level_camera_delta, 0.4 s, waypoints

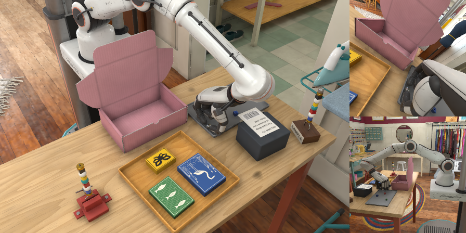R 115 776 775, -1 100 -1, -59 0 81, 9, tips 24 45 154, 25 89 157, 9 61 105, -14 57 93, -30 56 84. Base. Camera 782, 0 68 73, 100 0 0

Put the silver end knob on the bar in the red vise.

R500501500500500500493t500504500i501491500m500500500r500500499l500500500 B500500500
